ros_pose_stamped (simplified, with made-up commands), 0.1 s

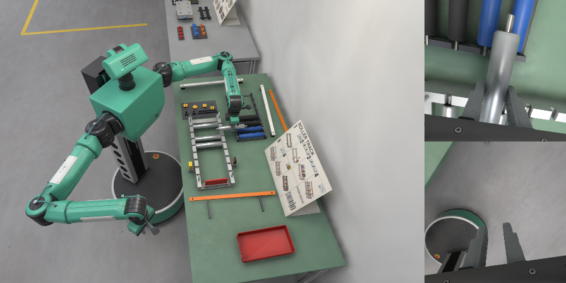R 489 -478 192, 0 0 -100, -2 -100 0, 22. L 518 289 96, 0 1 -100, 62 -79 -1, 29. Base. Camera 908 -717 1350, -28 54 -80, 87 49 3
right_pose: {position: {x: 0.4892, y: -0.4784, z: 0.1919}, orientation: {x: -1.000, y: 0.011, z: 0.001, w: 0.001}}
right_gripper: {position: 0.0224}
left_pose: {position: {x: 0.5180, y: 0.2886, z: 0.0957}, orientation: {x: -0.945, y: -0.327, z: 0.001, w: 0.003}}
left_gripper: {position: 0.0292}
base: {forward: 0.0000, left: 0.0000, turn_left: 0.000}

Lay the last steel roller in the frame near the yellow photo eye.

right_pose: {position: {x: 0.4890, y: -0.4785, z: 0.1919}, orientation: {x: -1.000, y: 0.011, z: 0.001, w: 0.002}}
left_pose: {position: {x: 0.5202, y: 0.2320, z: 0.0989}, orientation: {x: -0.945, y: -0.327, z: 0.000, w: 0.001}}
left_gripper: {position: 0.0002}
